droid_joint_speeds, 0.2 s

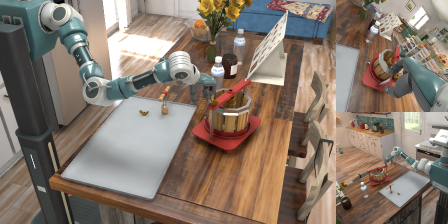R joints -44 39 103 78 74 -89 -47, 34 -728 231, 10 -5 -99, 90 -43 11, 35, tips 15 20 124, 24 70 125, 6 71 125, -10 40 66, -21 39 60. Torso joints 885. Base. Camera -1011 -1027 904, 77 32 -56, 37 -93 -2

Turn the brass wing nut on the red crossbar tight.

[0.01, 0.26, -0.06, -0.38, -0.03, 0.09, -0.11, 0.61, 0.000, 0.000, 0.000, 0.000, 0.012, 0.000, 0.000, 0.000, 0.000, 0.000, 0.000, 0.000, 0.000, 0.000, 0.000, 0.000, 0.000, 0.000, 0.00]
